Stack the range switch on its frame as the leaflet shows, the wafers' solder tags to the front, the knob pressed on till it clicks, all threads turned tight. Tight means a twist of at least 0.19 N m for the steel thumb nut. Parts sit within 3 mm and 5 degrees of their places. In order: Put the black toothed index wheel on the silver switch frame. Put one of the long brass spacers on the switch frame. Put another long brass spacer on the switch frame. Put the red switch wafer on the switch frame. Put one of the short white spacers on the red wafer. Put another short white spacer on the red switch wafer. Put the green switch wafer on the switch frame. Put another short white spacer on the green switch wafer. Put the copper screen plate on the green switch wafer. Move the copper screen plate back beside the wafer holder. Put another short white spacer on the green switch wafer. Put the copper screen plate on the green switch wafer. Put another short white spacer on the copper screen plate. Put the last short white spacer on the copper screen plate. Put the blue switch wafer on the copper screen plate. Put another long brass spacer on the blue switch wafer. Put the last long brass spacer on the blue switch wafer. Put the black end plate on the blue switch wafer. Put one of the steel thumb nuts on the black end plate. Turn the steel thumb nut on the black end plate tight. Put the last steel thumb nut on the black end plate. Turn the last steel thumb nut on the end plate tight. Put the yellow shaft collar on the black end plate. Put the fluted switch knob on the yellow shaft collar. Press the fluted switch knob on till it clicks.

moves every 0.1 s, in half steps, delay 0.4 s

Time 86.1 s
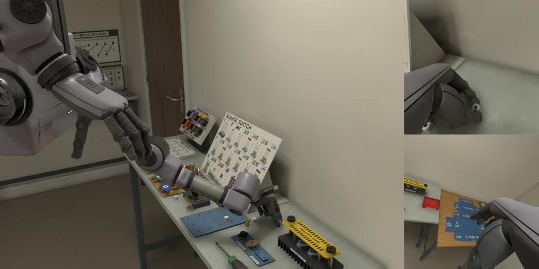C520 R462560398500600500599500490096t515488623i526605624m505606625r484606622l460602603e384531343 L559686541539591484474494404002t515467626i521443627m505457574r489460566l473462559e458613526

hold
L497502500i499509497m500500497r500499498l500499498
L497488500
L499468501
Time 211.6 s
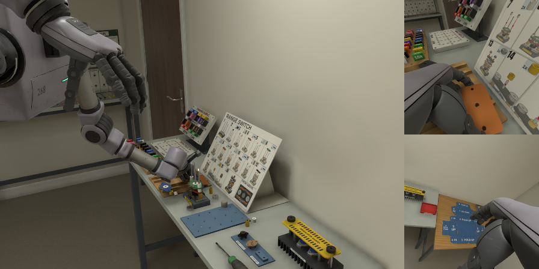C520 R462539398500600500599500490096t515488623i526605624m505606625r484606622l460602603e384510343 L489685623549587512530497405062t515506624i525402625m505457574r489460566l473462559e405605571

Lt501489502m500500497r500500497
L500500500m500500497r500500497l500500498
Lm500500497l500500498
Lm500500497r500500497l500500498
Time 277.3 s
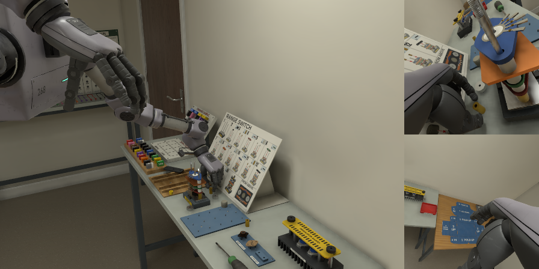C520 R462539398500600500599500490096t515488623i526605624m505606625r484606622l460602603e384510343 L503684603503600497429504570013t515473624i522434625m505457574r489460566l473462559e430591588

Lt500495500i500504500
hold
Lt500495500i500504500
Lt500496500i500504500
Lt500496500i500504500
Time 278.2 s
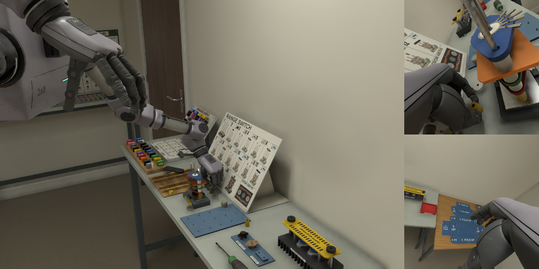C520 R462539398500600500599500490096t515488623i526605624m505606625r484606622l460602603e384510343 L502685603503600497429504570004t515467624i522439625m505457574r489460566l473462559e431591587

hold
Lm500500497r500500497
Lm500500497r500500497l500500498
Lm500500497l500500498
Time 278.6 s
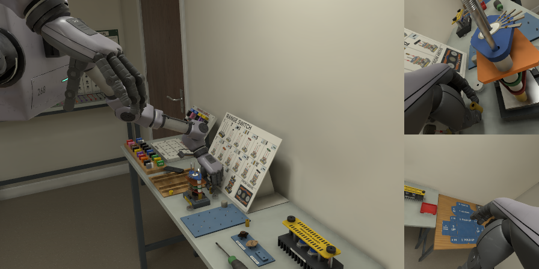C520 R462539398500600500599500490096t515488623i526605624m505606625r484606622l460602603e384510343 L502685603503600497429504570002t515466624i522441625m505457574r489460566l473462559e431591587

Lm500500497r500499497
L500498500
L500486500m500499498l500499499
L499472501500498500500
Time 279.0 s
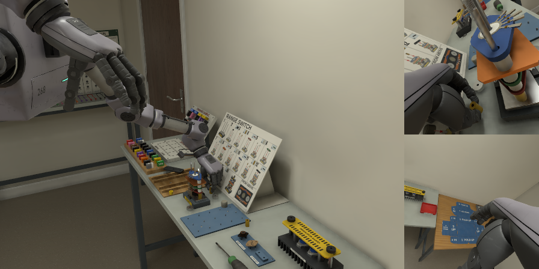C520 R462539398500600500599500490096t515488623i526605624m505606625r484606622l460602603e384510343 L502685603503600497429504570001t515465624i522441625m505456570r489460562l473462556e431591587

L493454498503490500500
L486438491503482500500
L476420484503472500500
L474406481503466497500
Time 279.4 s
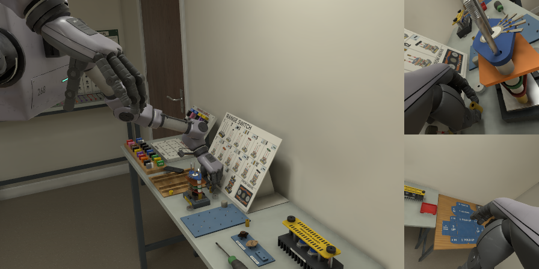C520 R462539398500600500599500490096t515488623i526605624m505606625r484606622l460602603e384510343 L503683603503600497429504570002t515465624i522441625m505456567r488459559l473462554e429591588

L470400476503462497500
L470402476503462497500
L471414481500464497500
L472432488497468497500
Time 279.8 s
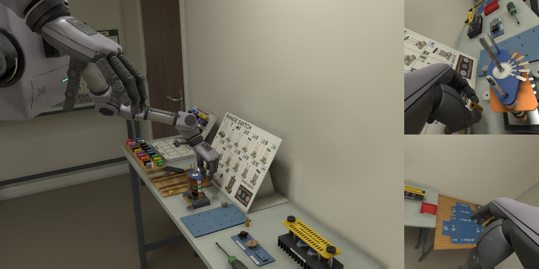C520 R462539398500600500599500490096t515488623i526605624m505606625r484606622l460602603e384510343 L499668601503600501418502558002t515465624i522441625m505455566r488459559l473461554e411588597

L469452493496468498500
L466472499496466498500
L466490502494470500500
L476500504494478500500
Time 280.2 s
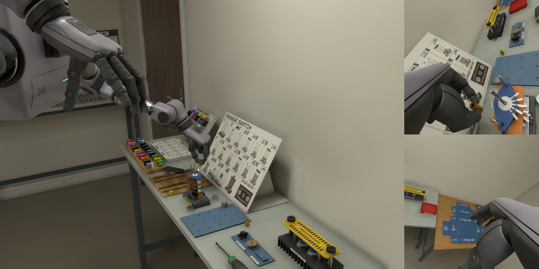C520 R462539398500600500599500490096t515488623i526605624m505606625r484606622l460602603e384510343 L492649597504600503406502534002t515465624i522441625m505455566r488459559l473461554e395571611

L486502505497484500500
L493502504
hold
hold
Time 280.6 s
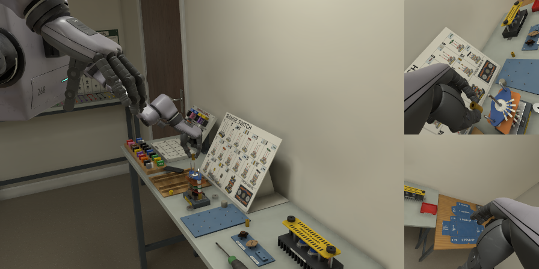C520 R462539398500600500599500490096t515488623i526605624m505606625r484606622l460602603e384510343 L486644596503600500401503513002t515465624i522441625m505455566r488459559l473461554e392556618

hold
L497504500500500497500
L494506497502500496500
L494512497
L497518500501500499500
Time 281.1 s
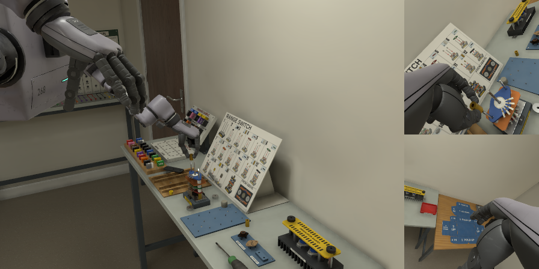C520 R462539398500600500599500490096t515488623i526605624m505606625r484606622l460602603e384510343 L484644597504600500400504508002t515465624i522441625m505455566r488459559l473461554e392554619

L500532500
L500546500
L500544497
L499534499
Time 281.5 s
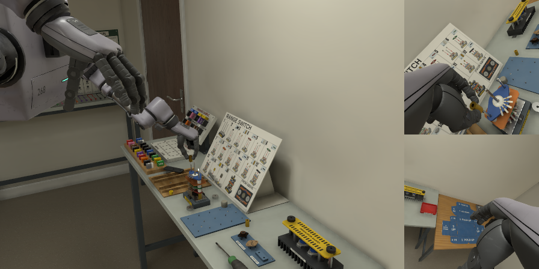C520 R462539398500600500599500490096t515488623i526605624m505606625r484606622l460602603e384510343 L483645596505600501400505508002t515465624i522441625m505455566r488459559l473461554e389557617

L500518500t501497500
Lm500501501
Lr500500501
Lt500497499l500500501
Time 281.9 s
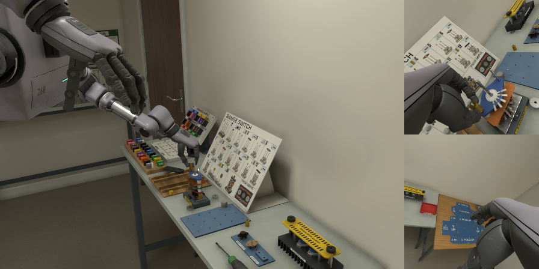C520 R462539398500600500599500490096t515488623i526605624m505606625r484606622l460602603e384510343 L483654596506600501400506508002t515465624i522441625m505455566r488459559l473461554e384572608

Lt500498499i500503499
Lt500499500i500501500r500500499l500500501
Lt501500500i500499500r500500499l500500499
Lt500501500l500500499
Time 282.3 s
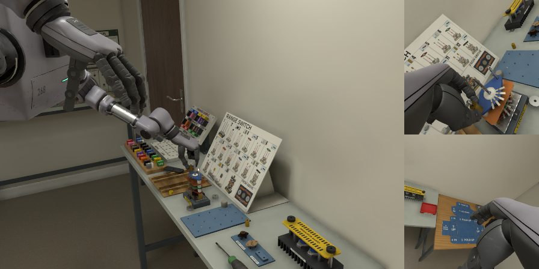C520 R462539398500600500599500490096t515488623i526605624m505606625r484606622l460602603e384510343 L483656596506600501400506508002t515465624i521441625m505456567r488459560l473461554e383575606

Lt500501500i500499500
Lt500502500i500499500
Lt500503500i500497500
Lt500505500i500496500m500500501r500500501l500500501
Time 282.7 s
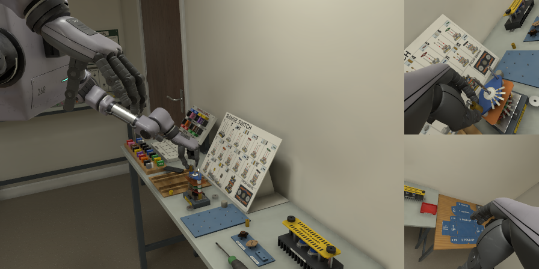C520 R462539398500600500599500490096t515488623i526605624m505606625r484606622l460602603e384510343 L483656596506600501400506508002t515466624i522440625m505456567r488459559l473461555e383575606

Li500497500m500500504r500501504l500501503
Lm500500505r500501505l500501504
L500498503m500500505r500501505l500501504
L501488513r500500503
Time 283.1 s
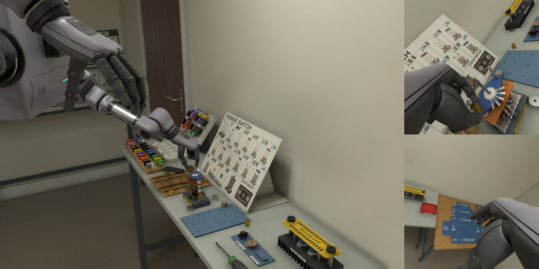C520 R462539398500600500599500490096t515488623i526605624m505606625r484606622l460602603e384510343 L483656596506600501400506508006t515468624i522438625m505456567r488459559l473461554e383575606

L504476521m500500502
L509472521l500500501
L518480516500496500500t500502500i500498500
L544488511500492503500
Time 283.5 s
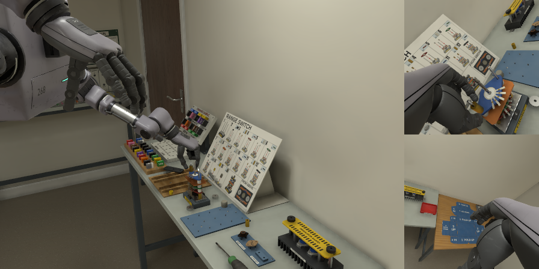C520 R462539398500600500599500490096t515488623i526605624m505606625r484606622l460602603e384510343 L483656597506600501400506508010t515471624i522436625m505457573r489460565l473462558e383574606

L569494503498486507500
L588504483497484508500
L595516460494484508500
L584526435490488507500
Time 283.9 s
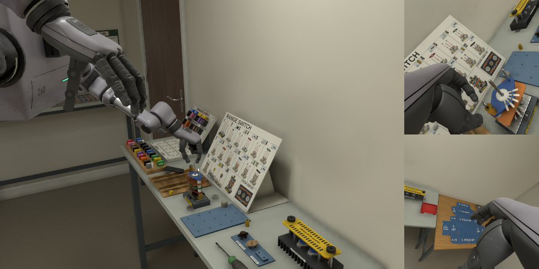C520 R462539399500600500599500490096t515488623i526605624m505606625r484606622l460602603e384510343 L486651601505600501400505506012t515472624i522435625m505457574r489460566l473462559e387567612

L570532420489492505500
L556538411487494504500
L549540407487494504500
L544542407487494501500
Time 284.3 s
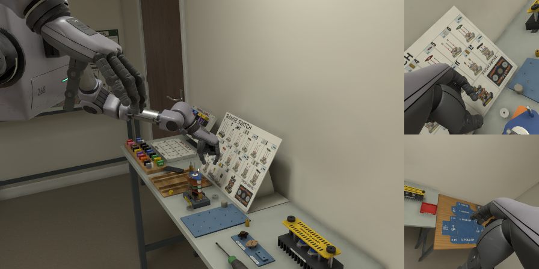C520 R462539398500600500599500490096t515488623i526605624m505606625r484606622l460602603e384510343 L504653596500600497400499495013t515473624i522434625m505457574r489460566l473462559e398586599

L540544405489492500500
L538544409489490497500
L542546408489488497500
L545544414490484495500
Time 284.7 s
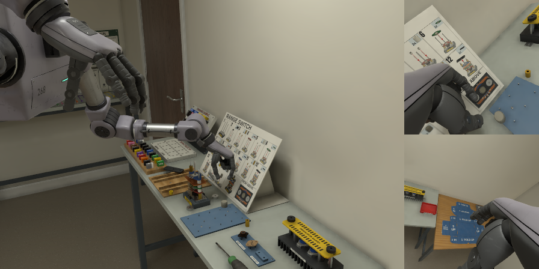C520 R462539398500600500599500490096t515488623i526605624m505606625r484606622l460602603e384510343 L515659579497599489400496491013t515473624i522434625m505457574r489460566l473462559e411602577

L542540422492482494500
L534532440495486494500
L527522458496488496500
L513510482
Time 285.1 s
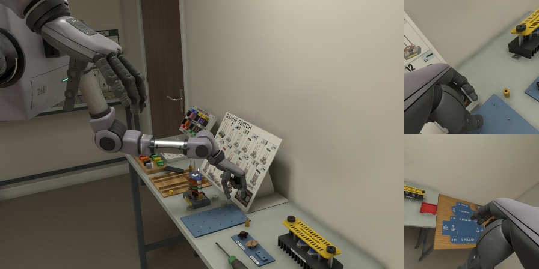C520 R462539398500600500599500490096t515488623i526605624m505606625r484606622l460602603e384510343 L525670556499598479401496484013t515473624i522434625m505457574r489460566l473462559e420608557

L503504494
hold
hold
hold
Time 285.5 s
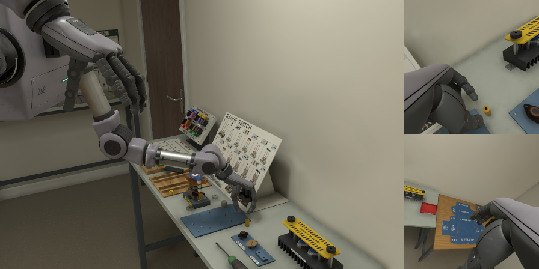C520 R462539398500600500599500490096t515488623i526605624m505606625r484606622l460602603e384510343 L532676544505597475403498474013t515473624i522434625m505457574r489460566l473462559e427608543

hold
L501512499
L504524493
L505530490
L505530490
L503528492
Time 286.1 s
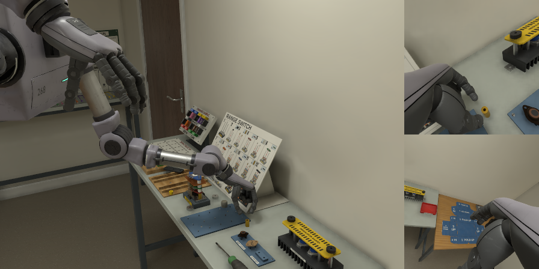C520 R462539398500600500599500490096t515488623i526605624m505606625r484606622l460602603e384510343 L532676544505597475404498474013t515473624i522434625m505457574r489460566l473462559e428608543

L502520493
L500510497
hold
L500500500
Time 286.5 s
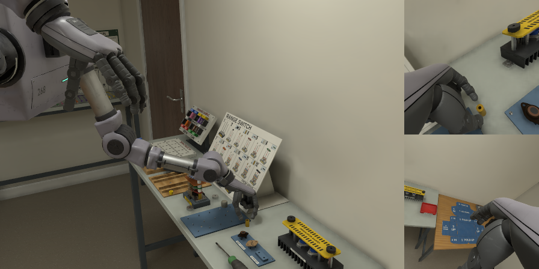C520 R462539398500600500599500490096t515488623i526605624m505606625r484606622l460602603e384510343 L533682543505597475403498474013t515473624i522434625m505457574r489460566l473462559e431607541

Lt500498500i500501500
Lt500495500i500504500
Lt500495500
Lt500495500i500504500
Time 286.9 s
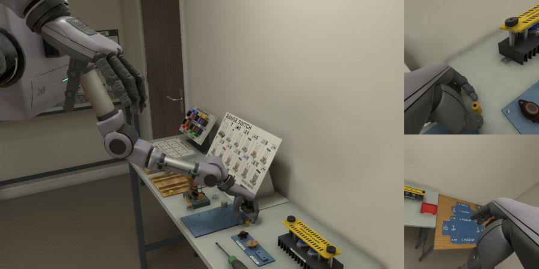C520 R462539398500600500599500490096t515488623i526605624m505606625r484606622l460602603e384510343 L533685542505597475403498474013t515473624i522434625m505457574r489460566l473462559e432607540

Lt500496500i500504500
Lt500496500i500504500
Lt500496500i500505500
Lt500499500i500501500
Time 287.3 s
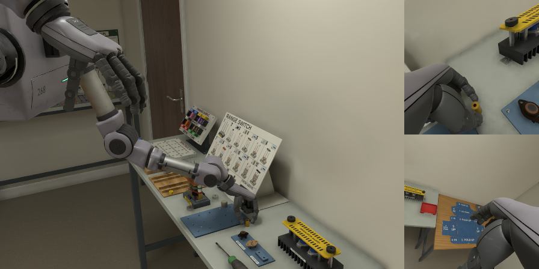C520 R462539398500600500599500490096t515488623i526605624m505606625r484606622l460602603e384510343 L533685542505597475403498474008t515470624i522437625m505457574r489460566l473462559e432607540

Lt501496498i500504498m500500499l500500499
Lt501495498i500505498m500500497r500500497l500500497
Lt501493498i500506498
Lm500500497r500500497
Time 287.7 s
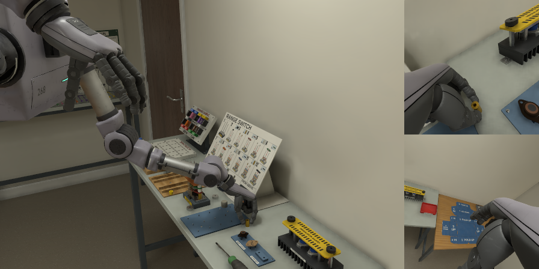C520 R462539398500600500599500490096t515488623i526605624m505606625r484606622l460602603e384510343 L533685542505597475404498474003t515466625i522440626m505457574r489460566l473462559e432607540

Lm500500497r500500497l500500498
Lt501495499m500500497l500500498
Lm500500497r500499498
L500498500
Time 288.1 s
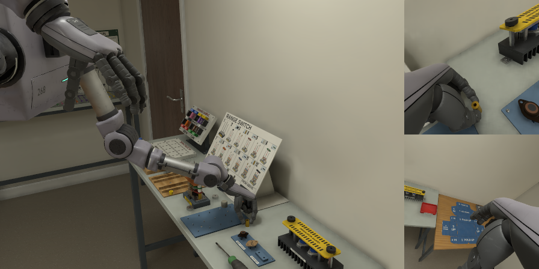C520 R462539398500600500599500490096t515488623i526605624m505606625r484606622l460602603e384510343 L533685542505597475404498474001t515465624i521441625m505457572r489460564l473462558e432607540

L500486500m500499498r500499498l500499499
L499474501
L491466511
L480460522
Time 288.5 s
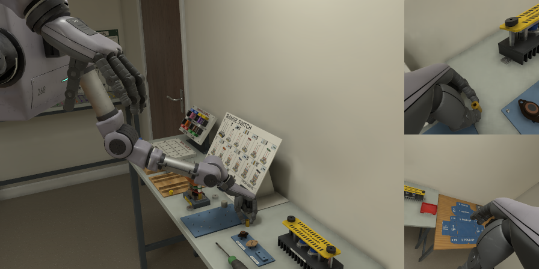C520 R462539398500600500599500490096t515488623i526605624m505606625r484606622l460602603e384510343 L533685542505597475404498474001t514465624i521441625m505457568r489460560l473462555e432607540

L464448537500502500500
L450436549501504501500
L444430561501504501500
L443428562500506503500
